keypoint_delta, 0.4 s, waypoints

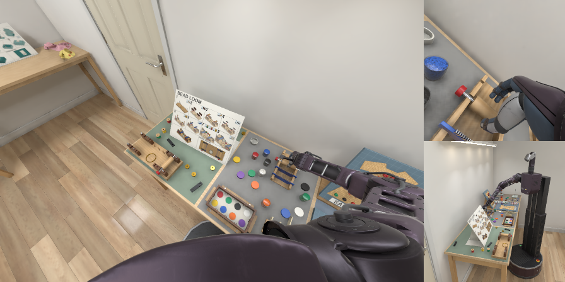R 424 701 348, 0 100 0, 57 0 82, 39, tips 12 13 105, 20 65 106, 6 65 105, -8 34 55, -18 33 50. Base. Head -8 55. Camera 748, 0 82 57, 100 0 0

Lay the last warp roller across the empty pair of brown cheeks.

R500520500497501498502501505t500499500i500501500m500500500l500500500 B500500500 E499499
